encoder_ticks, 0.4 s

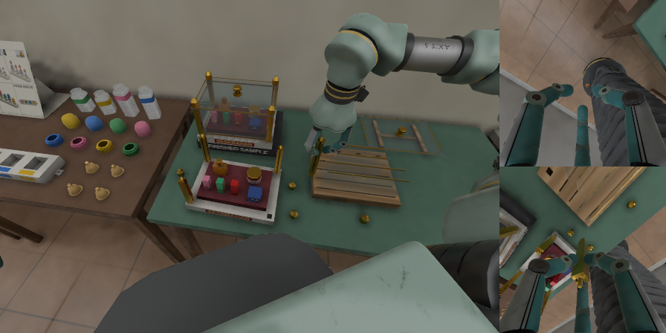R joints 105 66 -98 127 -120 112 39, 378 -317 241, 1 -2 -100, -97 25 -1, 14, tips 0 -17 146, 12 4 145, -14 8 146. L joints 121 78 -106 138 -114 117 -27, 299 344 272, 0 0 -100, 67 -74 0, 34, tips 0 25 146, 21 -13 147, -22 -13 147. Torso joints 406. Base. Camera 93 -26 634, 58 -21 -79, -34 -94 0
3239,2799,931,3489,687,3318,2487,14,0,-17,146,12,4,145,-14,8,146,3425,2938,845,3620,749,3377,1740,34,0,25,146,21,-13,147,-22,-13,147,406,0,0,2048

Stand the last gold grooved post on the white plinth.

3091,2645,1013,3595,623,3305,3264,0,0,-5,140,0,0,140,-1,-3,137,3425,2939,845,3620,749,3377,1740,34,0,25,146,21,-13,147,-22,-13,147,406,0,0,2048
